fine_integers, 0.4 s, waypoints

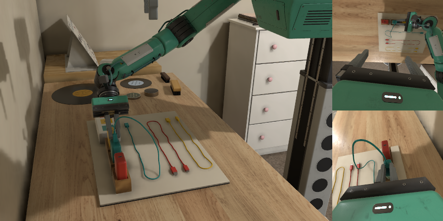R 665 171 124, -9 77 -63, 99 12 1, 12. L 555 232 490, 0 0 -100, 0 -100 0, 110. Base. Camera 639 1071 591, -13 -91 -40, -99 14 0
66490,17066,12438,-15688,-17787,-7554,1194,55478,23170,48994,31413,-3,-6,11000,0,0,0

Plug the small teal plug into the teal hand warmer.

66397,17060,11651,-15864,-17924,-7405,0,55732,23243,48878,31415,-4,-40,11000,6,12,4
